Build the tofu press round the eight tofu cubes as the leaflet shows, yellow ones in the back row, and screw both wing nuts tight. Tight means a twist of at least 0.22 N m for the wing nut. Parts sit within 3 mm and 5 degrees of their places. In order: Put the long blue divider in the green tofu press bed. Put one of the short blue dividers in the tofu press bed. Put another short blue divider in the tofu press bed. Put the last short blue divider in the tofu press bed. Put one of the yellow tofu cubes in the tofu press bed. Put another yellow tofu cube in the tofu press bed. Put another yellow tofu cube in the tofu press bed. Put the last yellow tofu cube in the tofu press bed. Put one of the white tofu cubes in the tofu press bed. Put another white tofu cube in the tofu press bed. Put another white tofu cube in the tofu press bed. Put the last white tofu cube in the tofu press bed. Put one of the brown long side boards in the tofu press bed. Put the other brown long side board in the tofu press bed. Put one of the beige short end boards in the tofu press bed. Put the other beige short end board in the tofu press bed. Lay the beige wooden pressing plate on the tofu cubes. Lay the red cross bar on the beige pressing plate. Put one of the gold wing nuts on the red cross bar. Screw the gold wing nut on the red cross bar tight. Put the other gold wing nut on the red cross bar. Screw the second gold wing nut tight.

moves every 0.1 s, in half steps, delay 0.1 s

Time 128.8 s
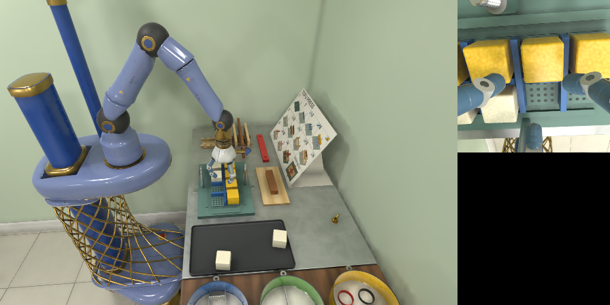C537 R492678448499600501450500413061t500461647i533519646m467519646e443551459

R572500406497508497500
R570500407497508497500
R570500407498508499500
R570500407499508498500
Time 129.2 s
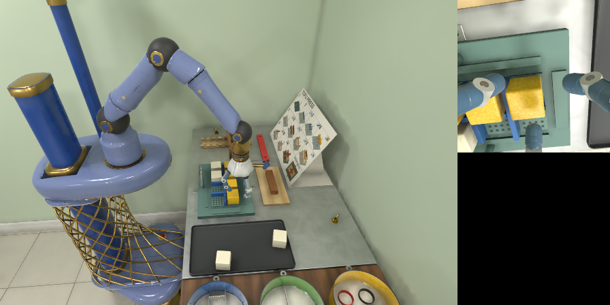C537 R507678429499600500445499416061t500461647i533519646m467519646e451560450

R572500406499508498500
R570500407497508497500
R572500406497508497500
R570502407499508496500
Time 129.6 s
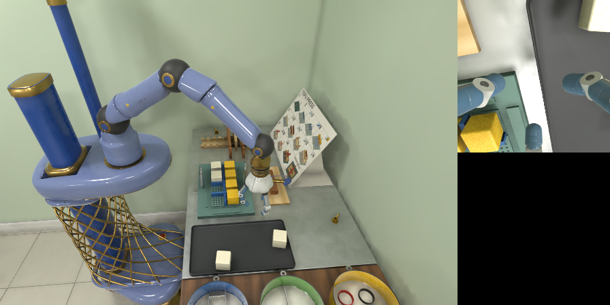C537 R522678409499600499441499420061t500461647i533519646m467519646e460573440

R568506412499508496500
R559510424
R538522455498504499500
R516534481
